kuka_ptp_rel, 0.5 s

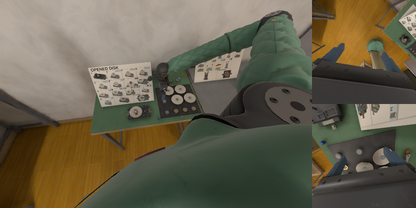R joints 85 68 -118 126 -112 65 -4, 539 -346 102, 0 0 -100, 92 -39 0, 110. L joints 160 78 -134 118 113 -106 38, 548 499 642, 0 0 -100, 0 -100 0, 110. Torso joints 869. Base. Head -32 58. Camera 118 -35 769, 45 -28 -85, -52 -85 0

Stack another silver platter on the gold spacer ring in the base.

R: PTP_REL {A1 -1.85, A2 2.60, A3 -0.92, A4 -9.13, A5 2.08, A6 -5.32, A7 -11.10}
L: PTP_REL {A1 -0.06, A2 0.03, A3 -0.04, A4 0.04, A5 -0.07, A6 0.08, A7 -0.01}
SET_torso({t1 1.0})
